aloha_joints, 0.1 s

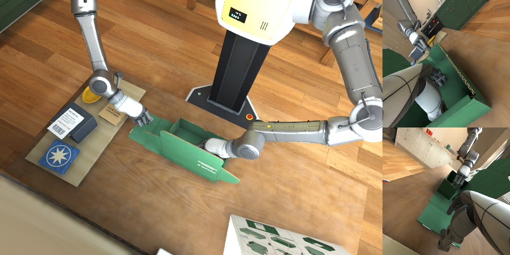R joints 79 62 -131 94 12 31 43, 545 -238 35, 0 14 -99, 0 99 14, 24, tips 15 22 122, 17 79 123, 6 47 81, -11 44 72. L joints 72 51 -109 111 55 -15 1, 543 85 18, 15 -1 -99, 1 100 -1, 77, tips 11 -7 134, 24 -103 134, 7 -96 135, -11 -98 131. Torso joints 751. Base. Camera 952 109 989, -45 -14 -88, -44 89 9
[1.265, 0.886, -1.908, 1.941, 0.956, -0.254, 0.014, 0.74, 0.011, -0.007, 0.134, 0.024, -0.103, 0.134, 0.007, -0.096, 0.135, -0.011, -0.098, 0.131, 1.384, 1.074, -2.284, 1.637, 0.203, 0.534, 0.759, 0.23, 0.015, 0.022, 0.122, 0.017, 0.079, 0.123, 0.006, 0.047, 0.081, -0.011, 0.044, 0.072, 0.751, 0.000, 0.000, 0.000]

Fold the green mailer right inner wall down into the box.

[1.251, 0.882, -1.914, 1.926, 0.956, -0.248, 0.009, 0.70, 0.011, -0.008, 0.134, 0.024, -0.097, 0.135, 0.007, -0.097, 0.135, -0.011, -0.099, 0.131, 1.325, 1.062, -2.254, 1.594, 0.191, 0.544, 0.744, 0.23, 0.015, 0.023, 0.122, 0.017, 0.079, 0.123, 0.006, 0.047, 0.081, -0.011, 0.044, 0.072, 0.750, 0.000, 0.000, 0.000]
